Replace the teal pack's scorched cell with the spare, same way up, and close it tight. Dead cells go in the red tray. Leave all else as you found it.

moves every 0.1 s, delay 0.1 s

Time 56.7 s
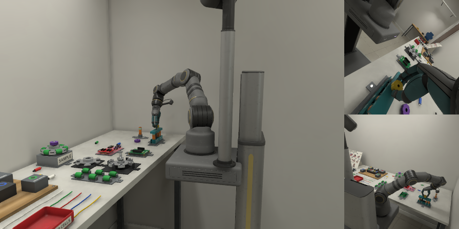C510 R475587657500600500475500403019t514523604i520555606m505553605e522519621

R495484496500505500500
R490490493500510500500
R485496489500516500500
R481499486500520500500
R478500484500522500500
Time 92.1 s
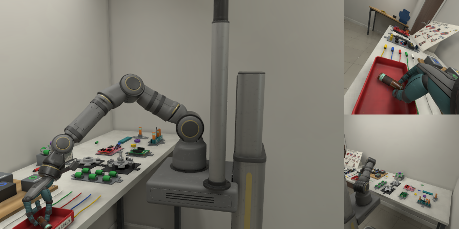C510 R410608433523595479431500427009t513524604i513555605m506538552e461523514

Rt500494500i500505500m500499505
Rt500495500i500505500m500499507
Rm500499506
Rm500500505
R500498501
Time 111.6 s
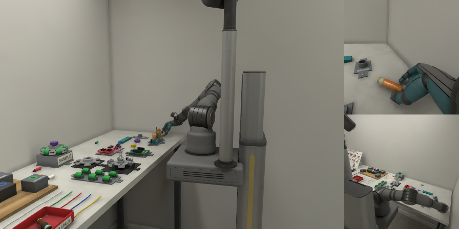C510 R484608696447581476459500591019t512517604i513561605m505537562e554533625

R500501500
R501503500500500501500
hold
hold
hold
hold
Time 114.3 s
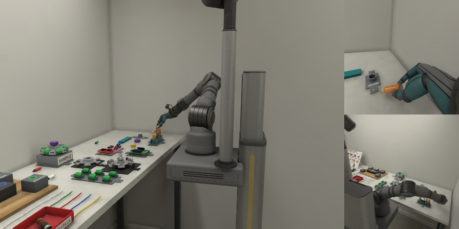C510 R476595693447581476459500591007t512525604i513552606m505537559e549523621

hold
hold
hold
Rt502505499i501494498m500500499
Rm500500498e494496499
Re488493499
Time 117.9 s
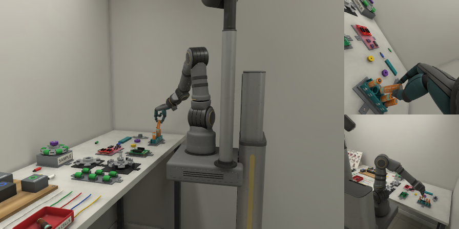C510 R480580650485596525406478527007t513525605i513551606m506537557e527494573

R503517500501500504500
R501509500501500502500
hold
hold
hold
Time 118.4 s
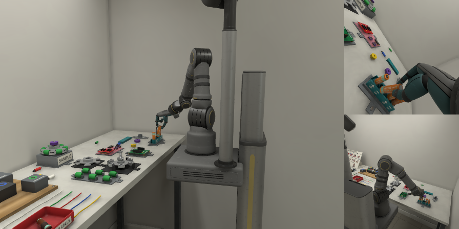C510 R481586650479594527408472527007t513525605i513551606m506537557e531494580

hold
R494501501503500500500
R490504501506500500500
R488505501
R490505502
R493504502
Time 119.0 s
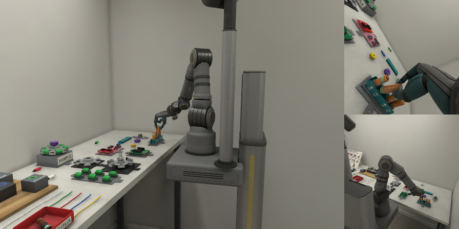C510 R478587650479593531408471525007t513525605i513551606m506537557e532494581

R496504502
R498504501
R500503500500500499500
R500502500500500498500
R499501500499500495500
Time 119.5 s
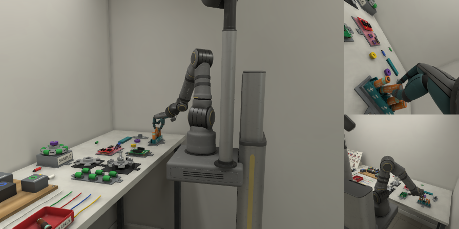C510 R477589651479592532408471525007t513525605i513551606m506537557e533495583

R496501501498500493500
R494501501497500490500
R492502502497500488500
R491502503496500487500
R490504502496500487500
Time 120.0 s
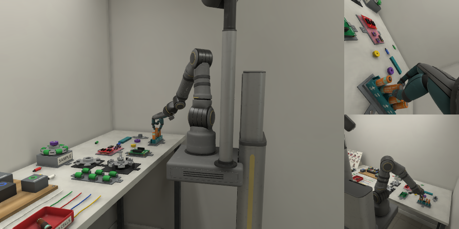C510 R476590651489595529405482526007t513525605i513551606m506537557e532495583

R491504503497501488500
R494503503
hold
hold
R499499500500500499500
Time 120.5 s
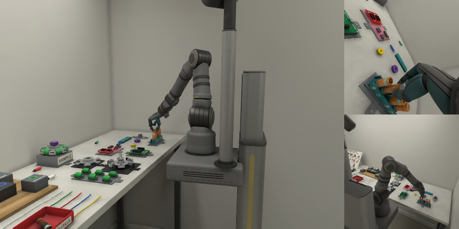C510 R473592651503597526404496527007t513525605i513551606m506537557e531496586

hold
hold
R500500501
hold
R500502501
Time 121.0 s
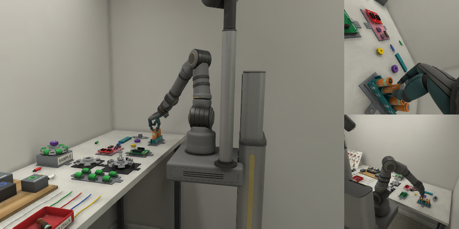C510 R473591651504597526404497527007t513525605i513551606m506537557e530496586

R500505500e506502507
R499508500e508503510
R499509500e508504512
R499508500e506503509
Re503502506
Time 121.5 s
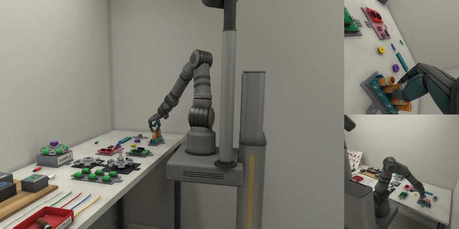C510 R473594652504597526404497527007t513525605i513551606m506537557e533497589

hold
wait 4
Rt501503499i501497499
Rt501500500i500499500
Rt500499500i500501500
Rt500498500i500502500
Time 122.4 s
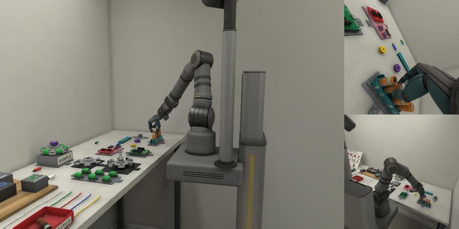C510 R473595651504597526404497527008t513524605i513552606m506537557e533497590

Rt500498500i500502500
Rt500497500i500503500
Rt500493500i500509499m500500502
Rt500495500i500507499
Rt500498500
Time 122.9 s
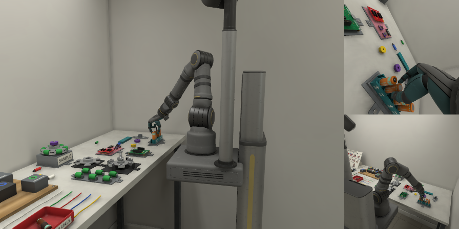C510 R473595651504597526404497527018t513518605i513559605m506537558e533497590

Rm500500504
hold
R500499500
R500494501
R500485500
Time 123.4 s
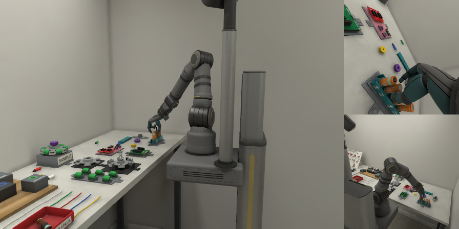C510 R473595651504597526404497527019t513518605i513561605m506537562e533497590

R499476500
R499471500
R492471503499500500500
R480475508497500501500
R465481514494500501500
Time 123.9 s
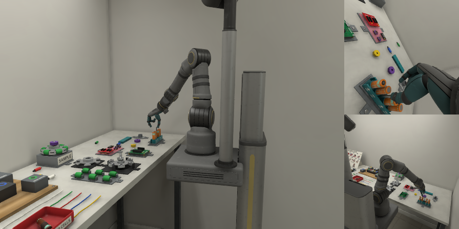C510 R472585652504597525404497527019t513518605i513561605m506537562e529495581

R451489519492500502500
R443495523490500502500
R439499525490501502500
R438501525490501501500
R437502525490501501500
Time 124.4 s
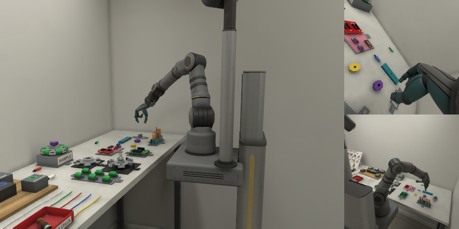C510 R451581660502599513404498527019t513518605i513561605m506537562e525499595

R441507523491501502500
R448518520492500502500
R461530515494500502500
R476541509
R489544505
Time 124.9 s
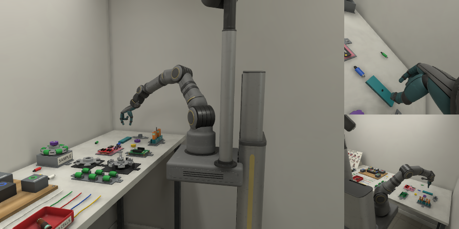C510 R430587668501600501404500527019t513518605i513561605m506537562e510514611

R496540502
R499529500
R500517500
hold
hold
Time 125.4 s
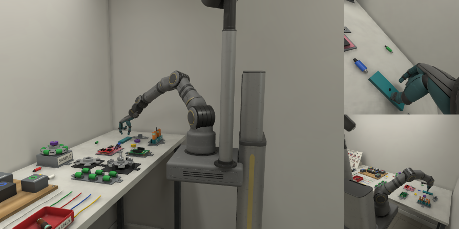C510 R428601668500600500404500527019t513518605i513561605m506537562e507521616

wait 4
R500499500
hold
hold
R500499500
hold
hold
Rt500499500i500501501m500500501
Rt500493501i501508502m499500510
Rt500483501i503518501m498512529
Rt500477499i504523498m499531539
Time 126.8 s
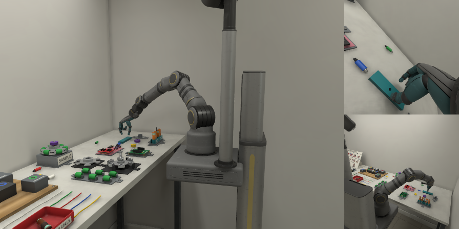C510 R428601668500600500404500527022t513516605i513564606m505536565e507521616

Rt500479497i505519497m501549530
Ri505511498m501536514
Rm501525502
Ri501501500
Rt500499500
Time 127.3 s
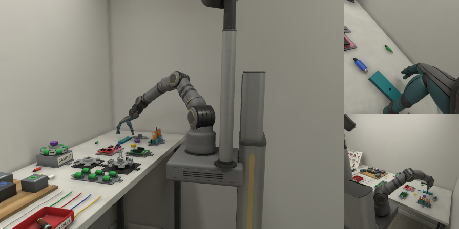C510 R428601668500600500404500527081t513490603i520589604m505586606e507521616

hold
hold
R500505499t500508502i500497501m500497500
R499510499499499500500t500514502i500492501m500492500
R499514499499498500500t500516501i500489501m500488500
R499514499i500488500m501489500
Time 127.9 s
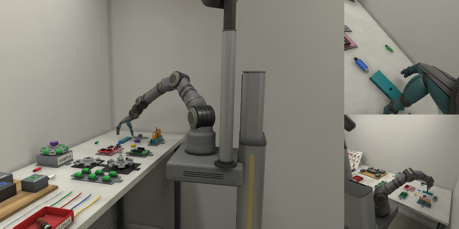C510 R428602668500600500404500527077t512496605i520585605m505586605e507522617

R500514499t500504500i500489500m501488500
R500512500500499500500t500504500i500496500m500495500
R500512500t500503500i500496500m500495500
R500510500t500504500i500500499m500499500
R500507500t501507500i500498500m500497500
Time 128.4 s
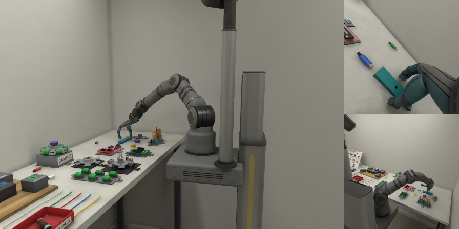C510 R428608668500600499403500525051t512508605i520572606m505572605e507525619

Rt500500499m500499500
Rt500498500m500499500
hold
hold
hold
Rt500504500i500496500m500495500
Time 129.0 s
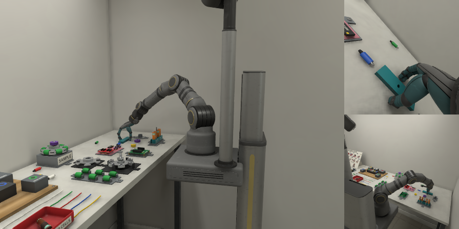C510 R428609668500600499403500525049t513509605i520570606m506570606e507526619

hold
Rt500504500i500495500m500495500
Rt500504500i500495500m500494500
Rt500504500i500494500m500494500
Rt500504500i500494500m500494500
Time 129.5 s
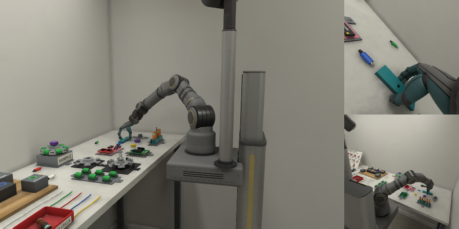C510 R428609668500600499403500525036t513514605i520563606m505563606e507526619

Rt500505500i500494500m500494500
Rt500505500i500494500m500494500
Rt500502500i500494500m500494500
Rt500505499i500498499m500498499
Rt501512497i500496498m500496497
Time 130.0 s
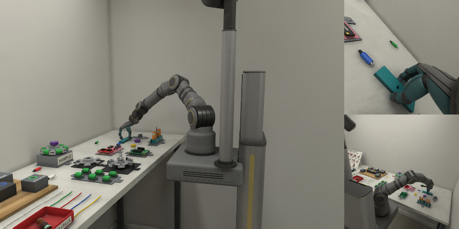C510 R428609668500600499403500525027t513516605i520556606m506556606e507526619

Rt501519496i499494498m499494497
R500493500t501518495i499492498m499492497
R500480500i499491498m499491497
R499466500m500491497
R499456499
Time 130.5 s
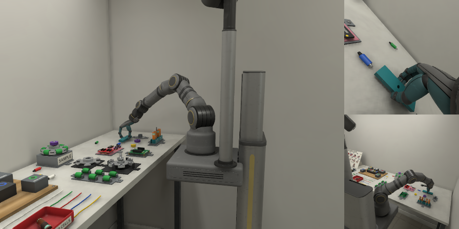C510 R428604668500600499403500525025t513519604i520556605m505556605e507523618

R501451499
R504450499
R514454497
R529463493
R543474489
